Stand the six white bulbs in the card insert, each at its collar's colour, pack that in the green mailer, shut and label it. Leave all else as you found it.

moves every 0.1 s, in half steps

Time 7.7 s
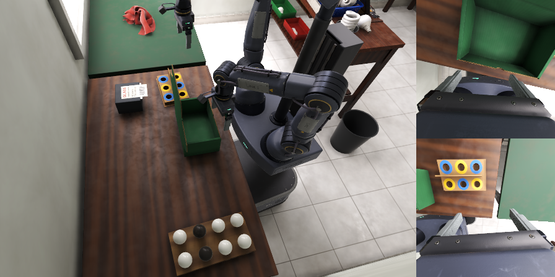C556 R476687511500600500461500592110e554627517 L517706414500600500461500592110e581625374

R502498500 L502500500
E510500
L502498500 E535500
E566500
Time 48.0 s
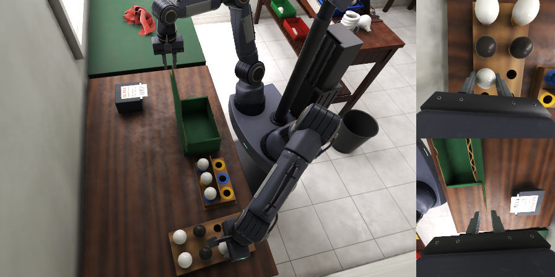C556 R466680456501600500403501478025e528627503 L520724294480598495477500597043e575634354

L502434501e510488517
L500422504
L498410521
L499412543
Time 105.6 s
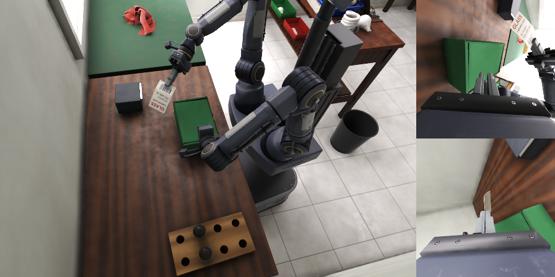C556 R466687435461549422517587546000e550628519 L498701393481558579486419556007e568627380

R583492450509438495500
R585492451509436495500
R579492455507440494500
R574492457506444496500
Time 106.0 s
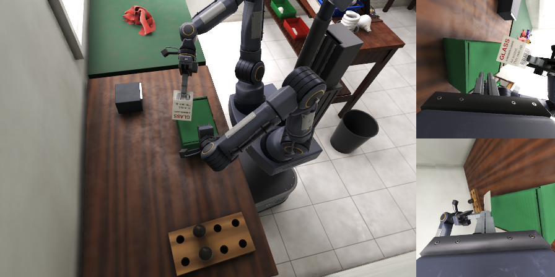C556 R483686424500555417497583555000e544627515 L498701393481558579486419556007e568627380

R558500470505458498500
R537510483503474497500
R519512491501486498500
hold
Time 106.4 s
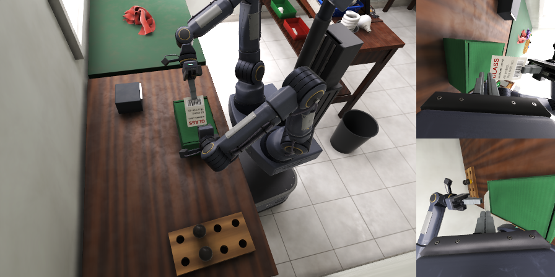C556 R491687420519557420487582556000e539626510 L498701393481558579486419556007e568627380

hold
R502498501500500500500
hold
hold
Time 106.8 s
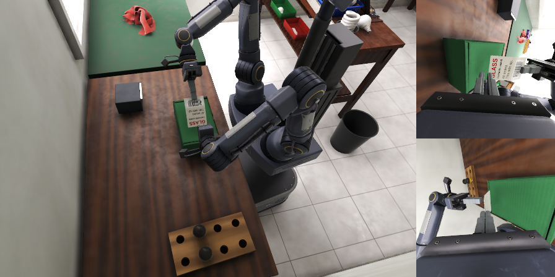C556 R492687420520557420486582555000e539626510 L498701393481558579486419556007e568627380

R504516502
R507532505
R505540509
R502538512
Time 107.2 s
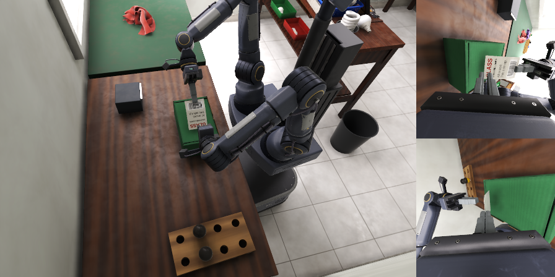C556 R492693420520557420486582555000e538626509 L498701393481558579486419556007e568627380

R498536514
R498534516
R498534514
R499536513502500501500
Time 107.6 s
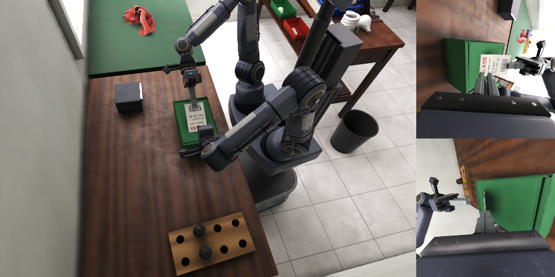C556 R492701424520557420486582555000e536626507 L498701393481558579486419556007e568627380

R500534511
R501532509
R500528506
R500524504500500500510
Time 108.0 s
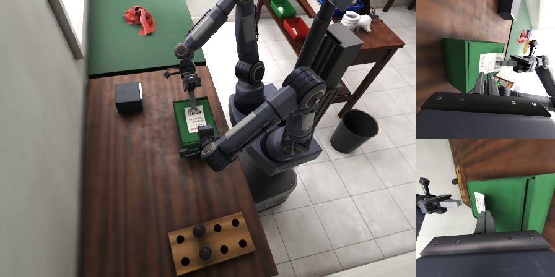C556 R491708425520558421486582556000e532626505 L498701393481558579486419556007e568627380

R501514503500500500509
hold
hold
hold
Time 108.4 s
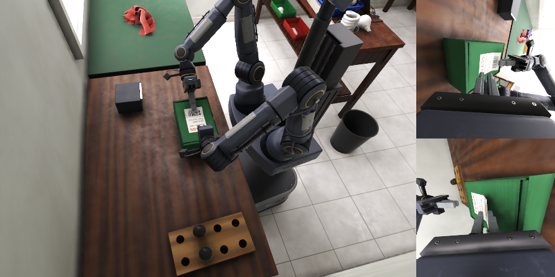C556 R491710426520557421486582556008e531627504 L498701393481558579486419556007e568627380

hold
hold
hold
L495510528
L490520556501502503500
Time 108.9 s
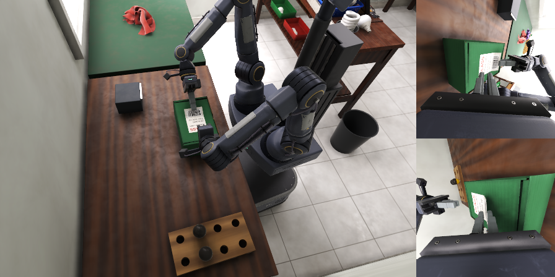C556 R491710426520558421486582556008e531627504 L498702395481558579486419556007e568627381

L486524570
R501498503 L486524566e482502527
R498496516 L489526554
R494496530 L493528538
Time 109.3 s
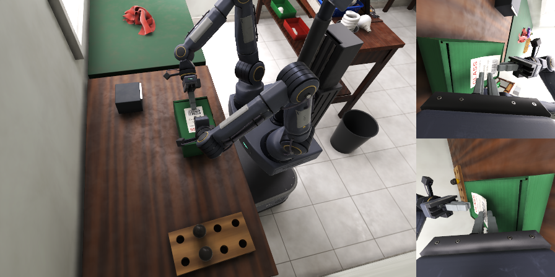C556 R491710427520557421486582556008e531627504 L495707408481558580487418556007e564627385

R490496539 L497524523
R490494539499502502500 L501518509
R493486532 L502510501
R496478520
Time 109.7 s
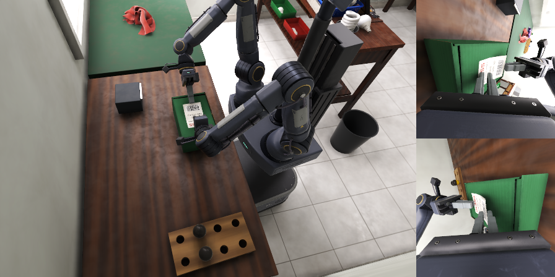C556 R488708435519557420486582556008e534627507 L494711411481557580487418556006e562628386

R500472500
R505474483
R511486463
R514500450
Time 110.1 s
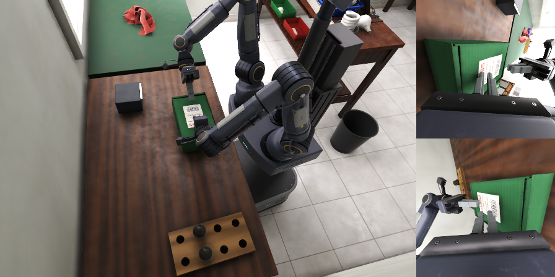C556 R489704432519557420486582556008e536626508 L494711411481557580487418556006e562628386

R517510444
R516516446
R510522461
R506526474
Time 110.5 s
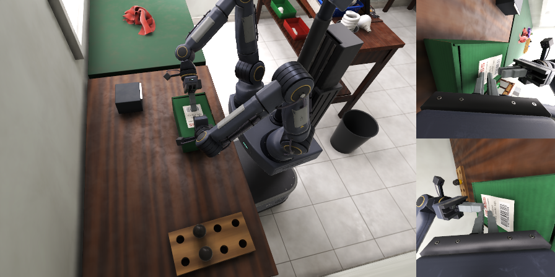C556 R492707421519557420486582556008e531626504 L494711411481557580487418555006e562628386

R505522487
R504518495
R503510499
R501504503
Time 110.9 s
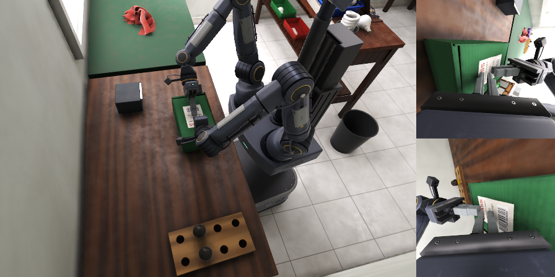C556 R492711419519557420486582555007e529627502 L494711411481557580487418556006e562628386

R499502513
R496502524
R494502536
R491502542
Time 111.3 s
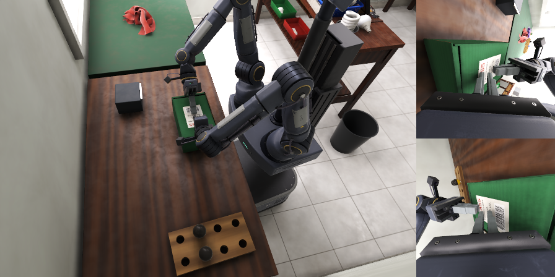C556 R491711423519557420486582555007e530627503 L494711411481557580487418555006e562628386

R492502540
R491502537
R492496529 L503498497
R496490520 L503492497
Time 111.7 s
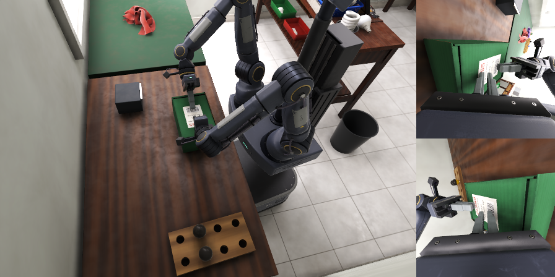C556 R490711429519557420486582555008e531627505 L494711411481557580487418556006e562628386

L503490497
hold
hold
hold
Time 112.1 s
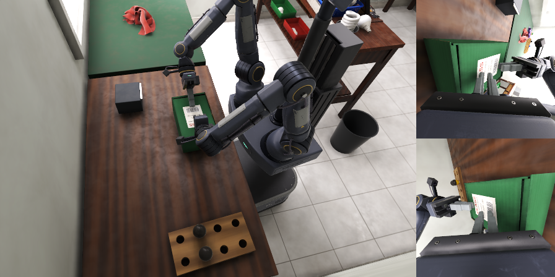C556 R489710431519557420486582556008e532627506 L494710411481558580487418556007e563628386

hold
hold
hold
hold
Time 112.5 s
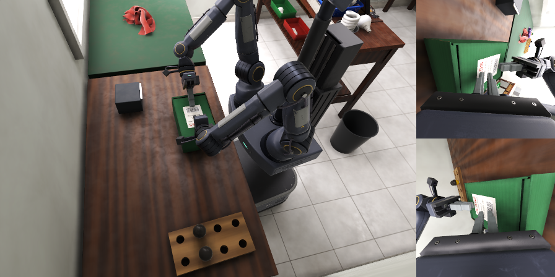C556 R489710431519557420486582556008e532627506 L494710411481558579487418556007e563627386

R502496501500500500504 L502496496500500500505
R498484510 L505482487
R498470521500500500521 L509466473500500500526
R497454538 L516452450
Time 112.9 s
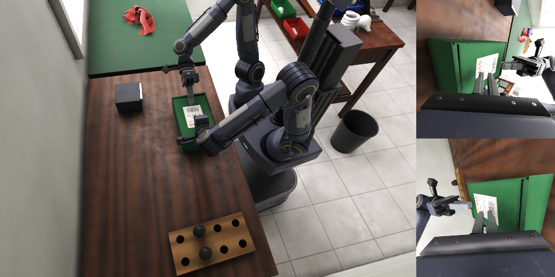C556 R489707433519557420486582556012e534627508 L495706408481558579487418556015e565627385

R493446553500500500540 L523444429500500500540e533492477
R494444567500500500531 L530446417500500500529e530494475
R494448573500500500540 L532452412500500500537e524498473
R494454571 L532458412e518500473
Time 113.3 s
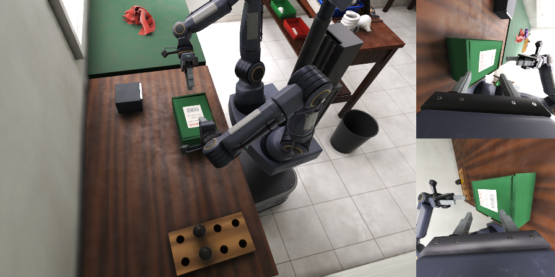C556 R487695446519557420486582556070e543627514 L500695391481558579487418556072e572625379

R495460565500498500520 L529462419500500500518e512502477
R497470549 L523470438e505502483
R500480532 L516480461e502502490
R500490515 L509490482
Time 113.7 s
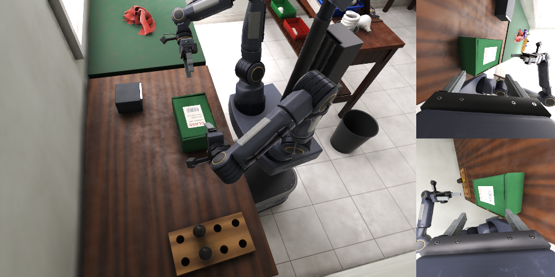C556 R486689457519557420486582556090e547627516 L505689378481558579487418556090e574626375

L504496495
hold
hold
L496506520500500500489
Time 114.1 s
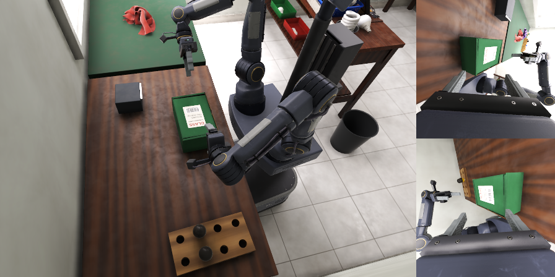C556 R486689457519557420486582556090e547627516 L505689377481558579487418556090e574626375

L489512543502500501468
L481520568
L476524585500498500460
L473528597500498500463e494496530
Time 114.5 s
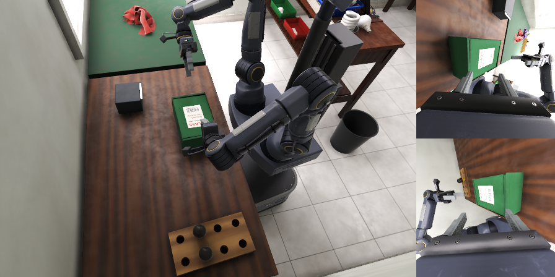C556 R486689457519557420486582556090e547627516 L500693393480557580486418556051e574625378

L473528597500498500460e488498534
L470530598500498500470e483500536
L471530596500496500478e479500535
L477538588e472504536
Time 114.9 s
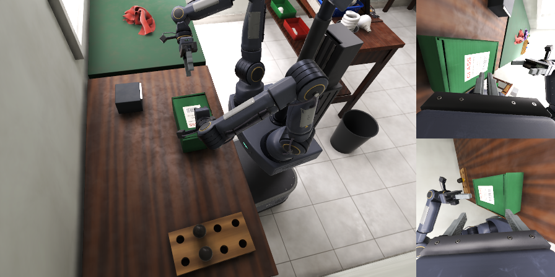C556 R486688457519557420486582556090e547627516 L494700414479557579485418555006e570625385

L480546574
L488544551
L492536529
L499528513
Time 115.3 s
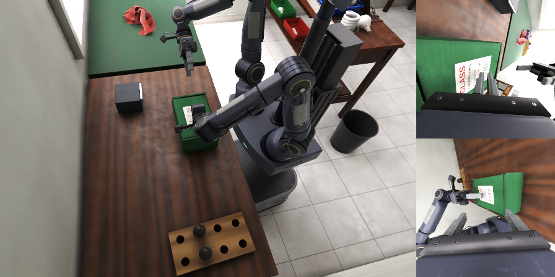C556 R486689457519557420486582556090e547627516 L491710423479557579485418555006e564627391

L501522503
L503512499
R503498499
hold
hold
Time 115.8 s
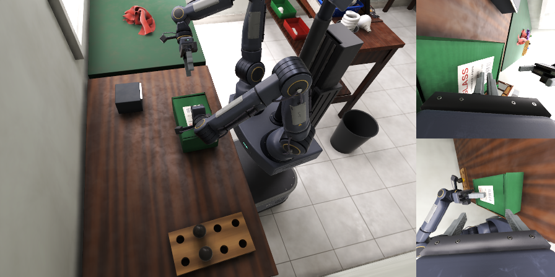C556 R486689457519557420486582556090e547627516 L491711424479557580485418555005e562628391

L505486487498500499508
L510466472498500499529
L520448447
L529444425499502502540e543488470
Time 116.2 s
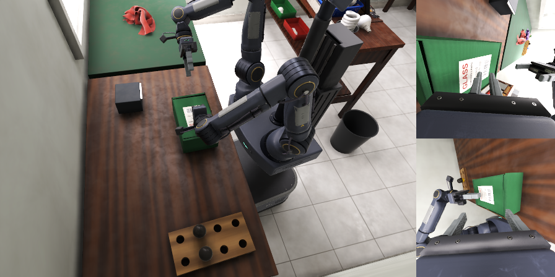C556 R486689457519557420486582555090e547627516 L493705418479557579485418555023e567626388

L535448411500502500536e537492468
L536456407500502500540e532496465
L536462407500502500529e525498467
L534464412500504500523
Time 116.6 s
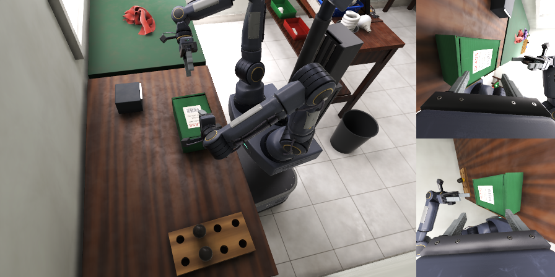C556 R486689457519557420486582556090e547627516 L500696398480557579486418556080e574625381

L527472435
L518482457
L510490480
L505496493
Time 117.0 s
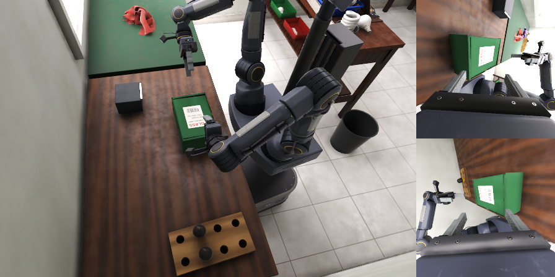C556 R486689457519557420486582556090e547627516 L504691388481557580487418556089e576625377

hold
hold
hold
hold
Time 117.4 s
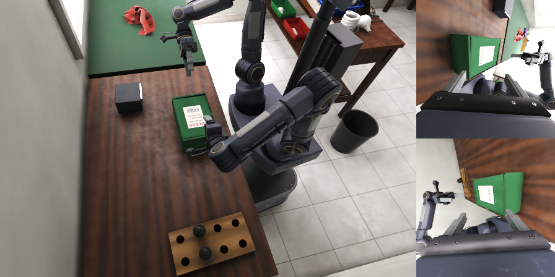C556 R486689457519557420486582556090e547627516 L504691388481557580487418556089e576625377

hold
hold
hold
hold
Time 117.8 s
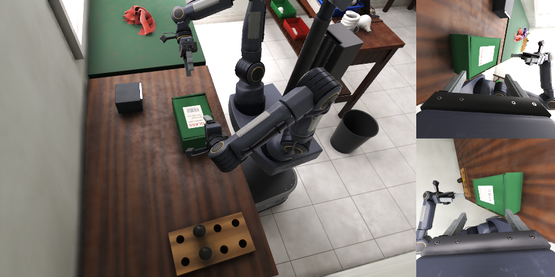C556 R486689457519557420486582556090e547627516 L504691388481557580487418556089e576625377

hold
hold
hold
hold
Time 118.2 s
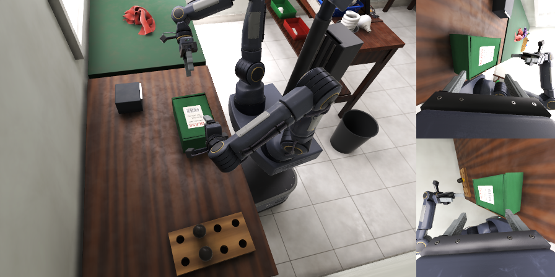C556 R486689457519557420486582556090e547627516 L504691388481557580487418556089e576625377

hold
hold
hold
hold
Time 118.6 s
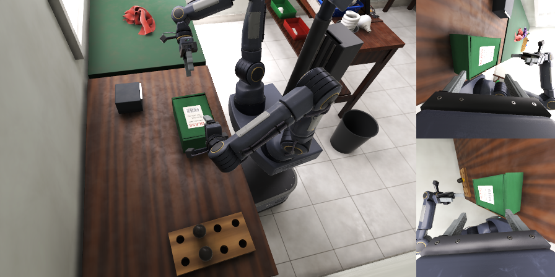C556 R486689457519557420486582556090e547627516 L504691388481557580487418556089e576625377

hold
hold
hold
hold
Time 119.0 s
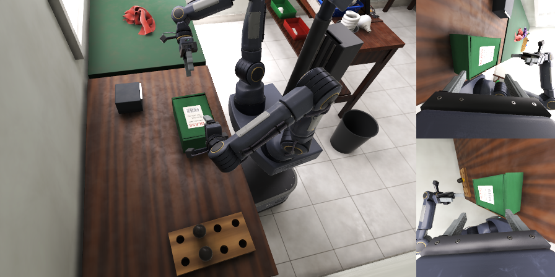C556 R486689457519557420486582556090e547627516 L504691388481557580487418556089e576625377

hold
hold
hold
hold
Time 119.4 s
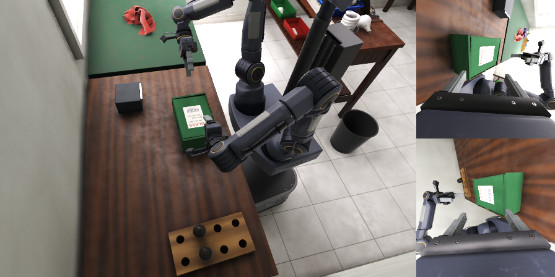C556 R486689457519557420486582556090e547627516 L504691388481557580487418556089e576625377

done
